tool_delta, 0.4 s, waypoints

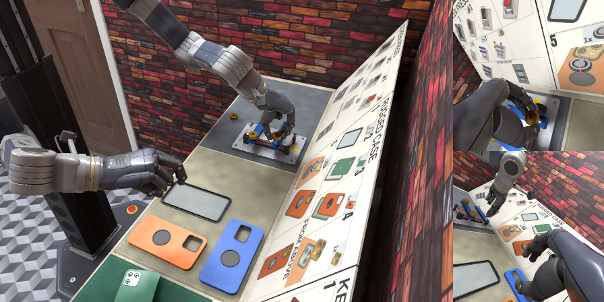R -132 493 468, 51 85 15, 81 -53 24, 37, tips 15 20 125, 24 73 125, 6 73 125, -10 40 66, -21 39 59. L 113 553 698, 0 100 0, -94 0 -34, 19, tips 15 -29 124, 23 -62 125, 6 -62 125, -10 -43 56, -22 -42 51. Base. Camera 635, -2 66 75, 100 3 0

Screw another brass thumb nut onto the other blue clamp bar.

R500500500500500500499t500500500r500501500l500500500 L500501510500500500486t502488497i499506498m500506498r499501500l501501501 B500500500
